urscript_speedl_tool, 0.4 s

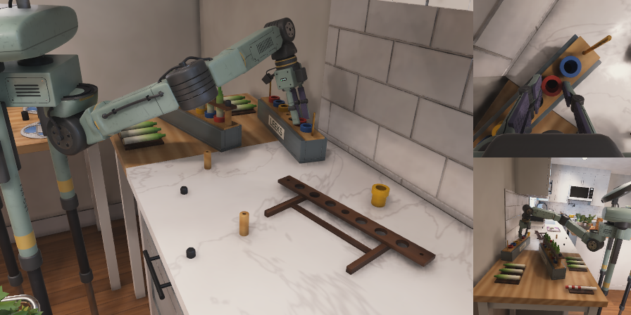R 187 409 1125, 27 95 -15, -49 0 -87, 37. Base. Camera 512, 0 44 90, 100 -1 0

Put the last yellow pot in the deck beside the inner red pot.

speedl(in_tool([0.001, 0.000, -0.001, -0.01, 0.01, 0.00]), a=5)
rq_move(149)
set_base([0.000, 0.000, 0.000])
